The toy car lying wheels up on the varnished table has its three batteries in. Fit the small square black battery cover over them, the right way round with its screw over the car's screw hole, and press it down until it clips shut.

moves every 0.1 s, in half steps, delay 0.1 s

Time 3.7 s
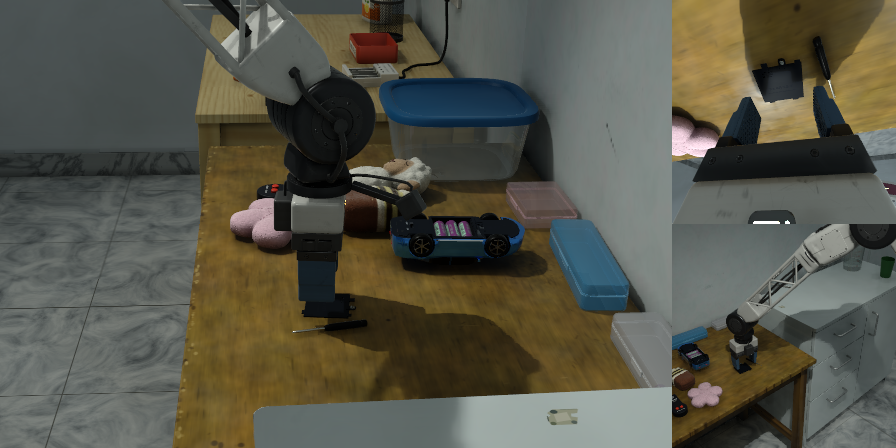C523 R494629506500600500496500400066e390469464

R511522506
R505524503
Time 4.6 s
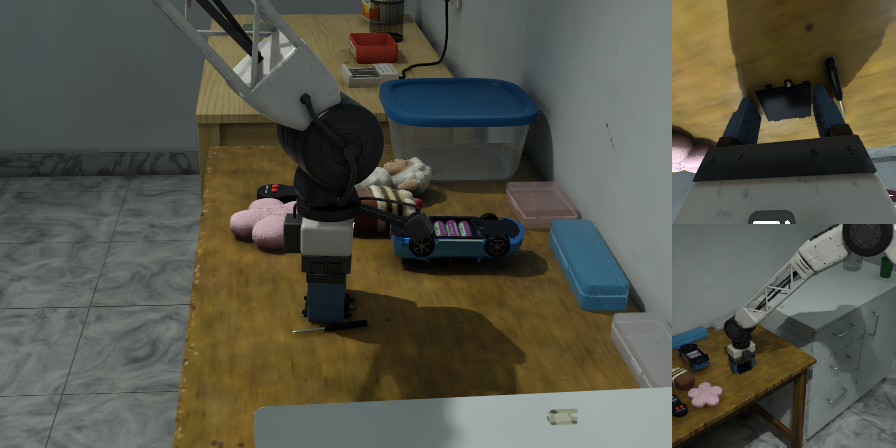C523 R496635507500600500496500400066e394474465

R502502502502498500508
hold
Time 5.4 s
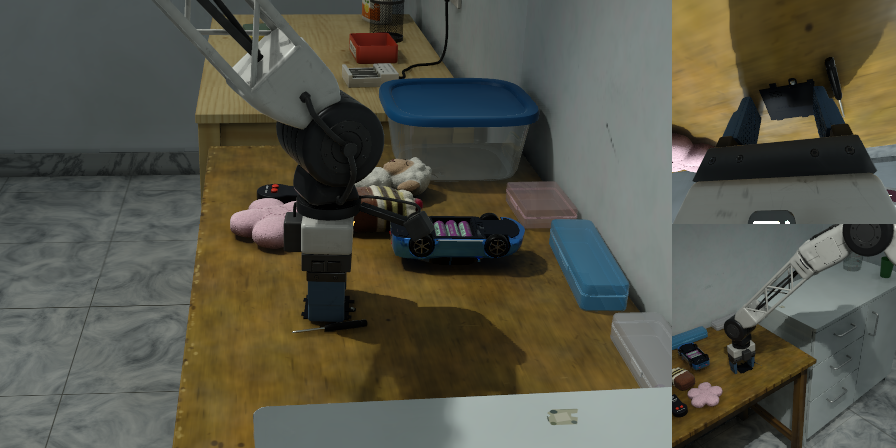C523 R496635507500600500496500400066e394474465

R499490494500502502500
R499494496
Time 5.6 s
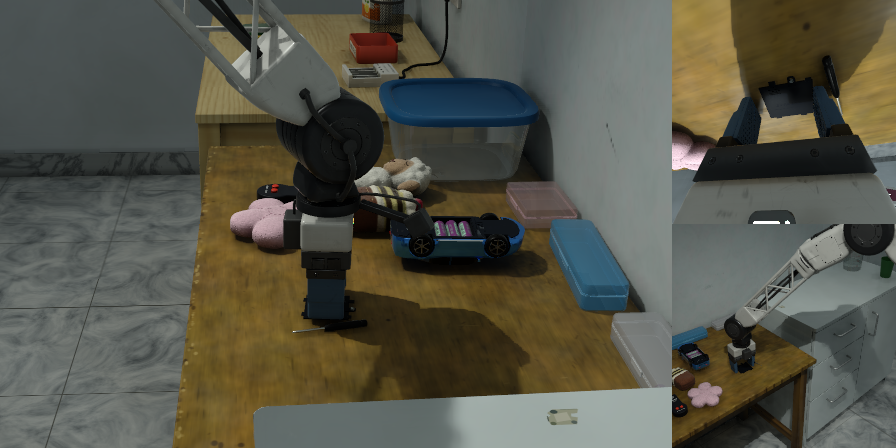C523 R496634506500600500496500400066e393473465

R500498498
hold
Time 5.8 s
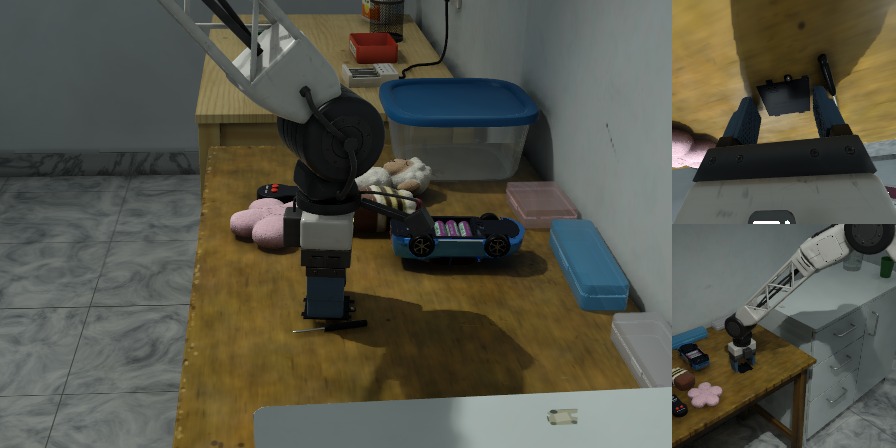C523 R496633506499600500495500400066e393473465

hold
hold
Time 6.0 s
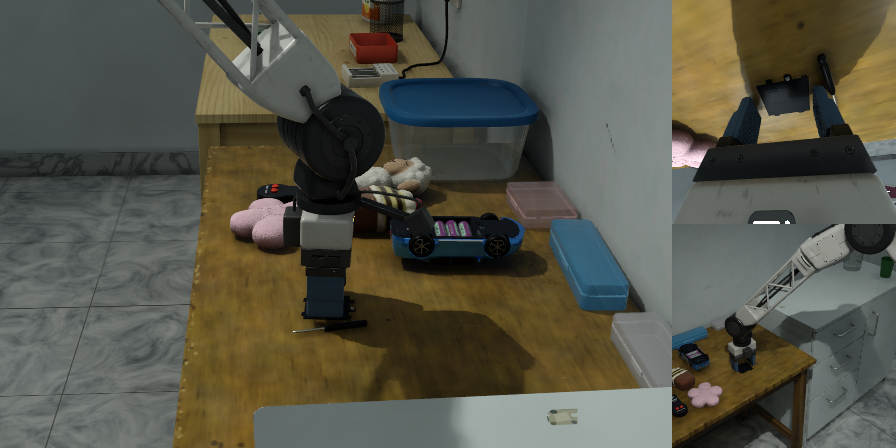C523 R496633506499600500495500400066e393473465

R500504498500498500500
R499508496
R499510496
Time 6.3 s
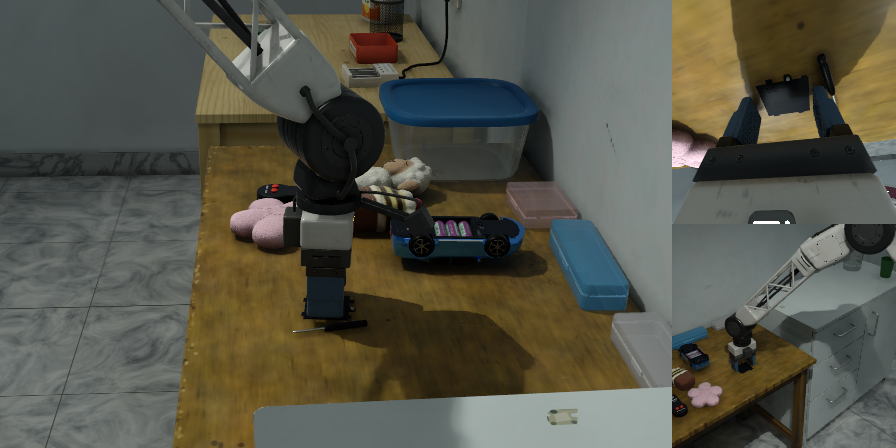C523 R496633506499600500495500400066e393473465

R500510498
R500510500
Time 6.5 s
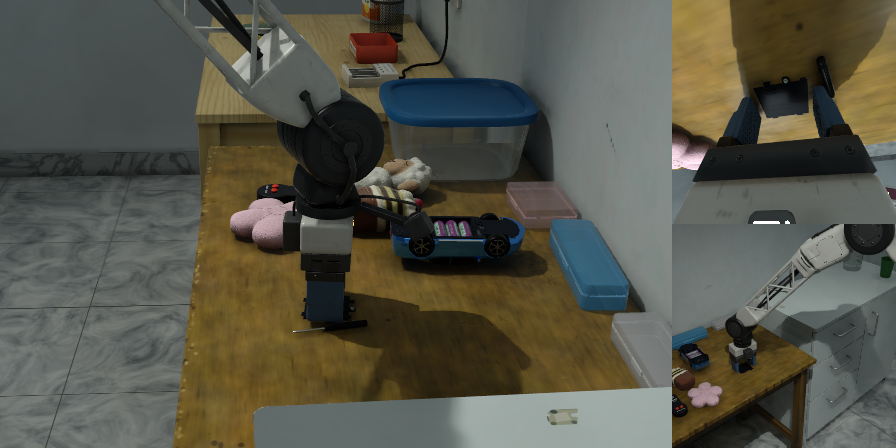C523 R496634505499600500496500400066e394474464

R502506500
R502504500500500500483
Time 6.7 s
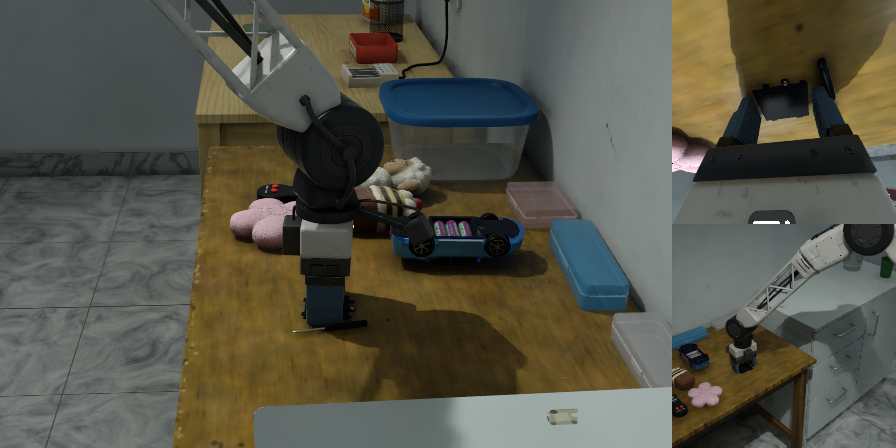C523 R496635505499600500496500400065e394474465

hold
hold
R500504500
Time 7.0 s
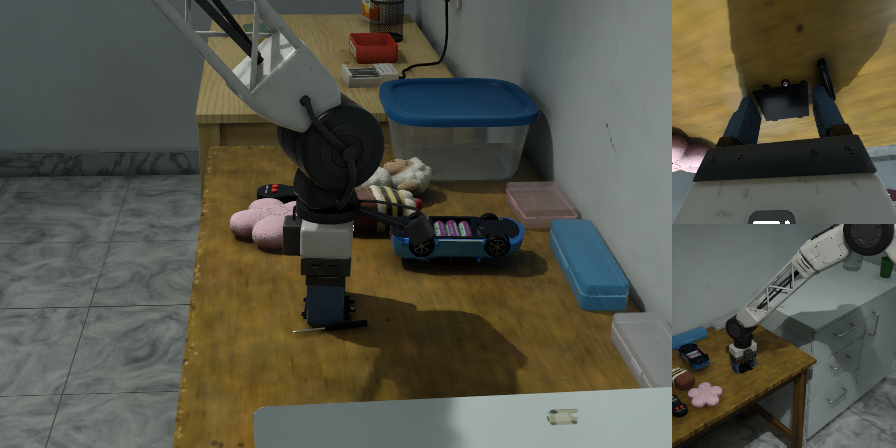C523 R496635505499600500496500400065e394474465

hold
hold
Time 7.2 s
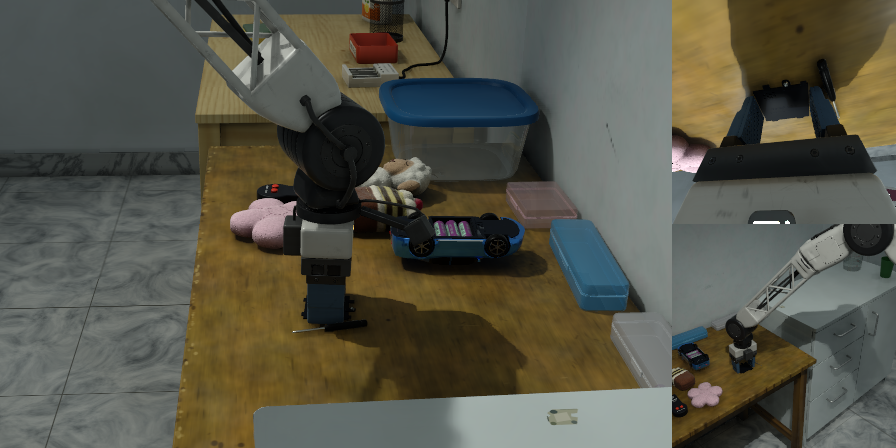C523 R496635505499600500496500400057e394474465

hold
hold
R500492500500500500490
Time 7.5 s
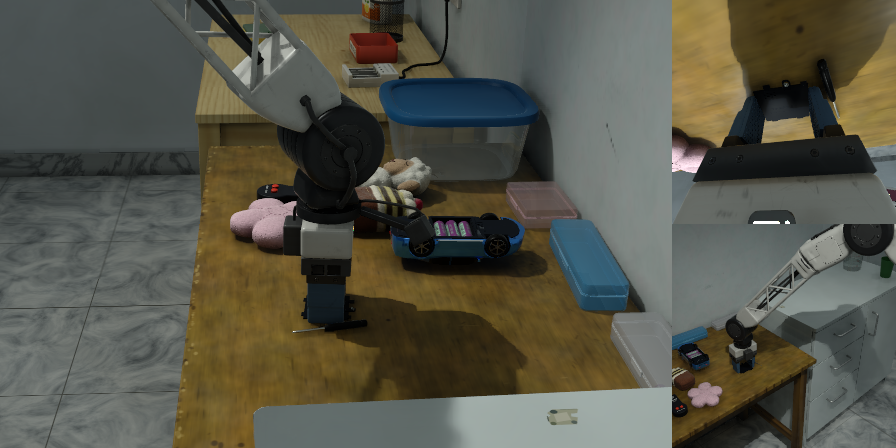C523 R496635505500600500496500400056e394474465

R503476504
R515452513
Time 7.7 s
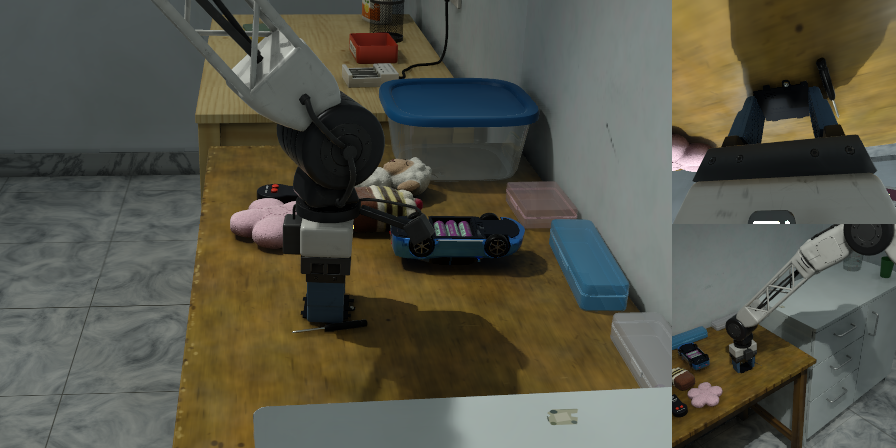C523 R496634505499600500496500400056e394474464

R530438526500498500500
R552436544
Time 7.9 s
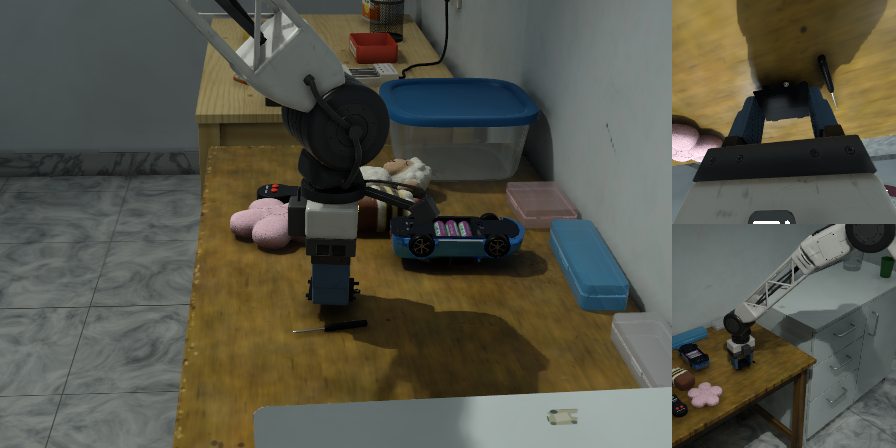C523 R498628507500600500496500400056e393472464

R570446559500498500500
R582460569500496500500
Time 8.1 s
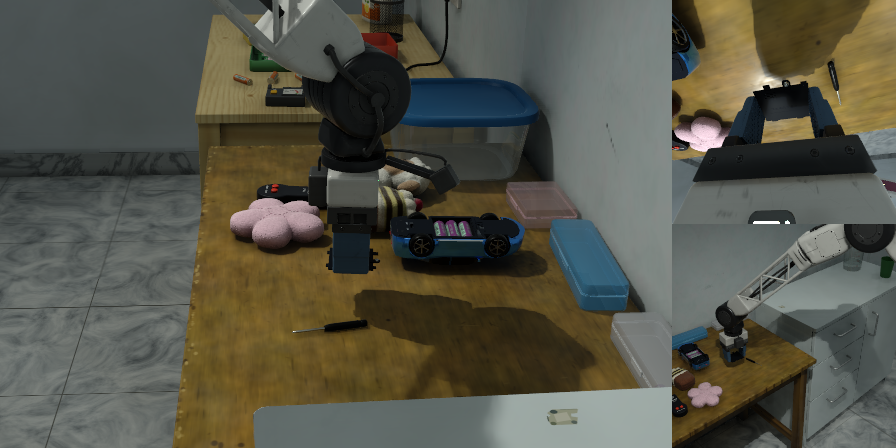C523 R505622512499600500497500400056e393471466

R585474574
R585488572500498500500
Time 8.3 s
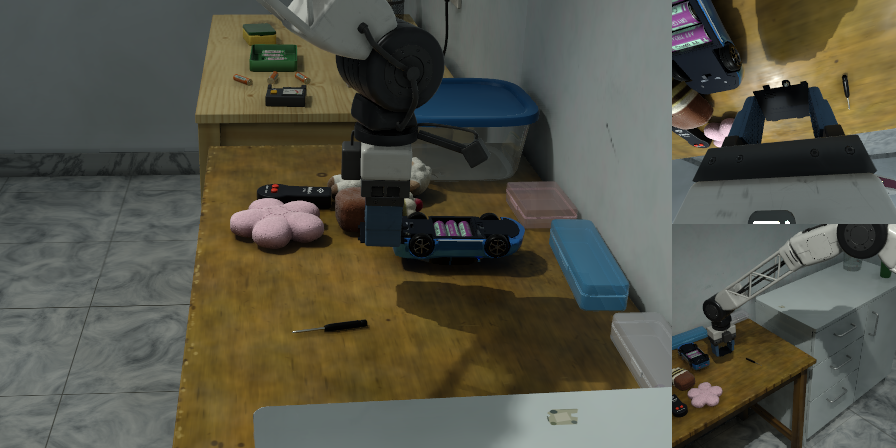C523 R514618520499600500498500400056e396476469

R582498569500498498500
R570508559502498498500
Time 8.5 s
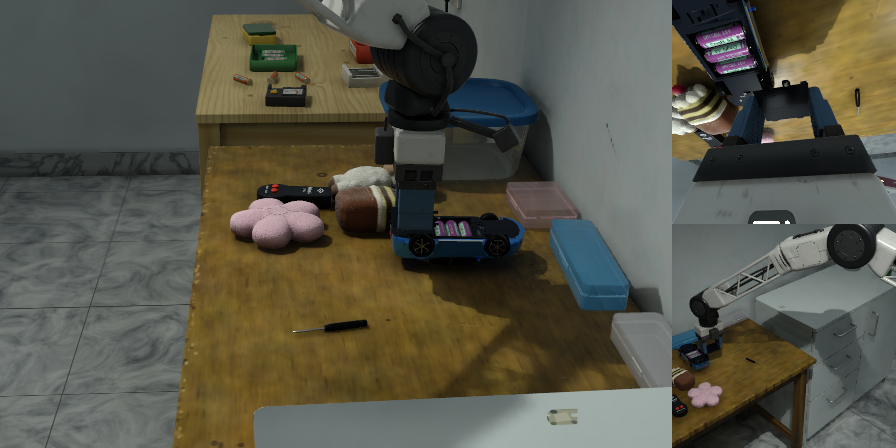C523 R523616528499600500499500400056e400483473

R555512548
R538512533
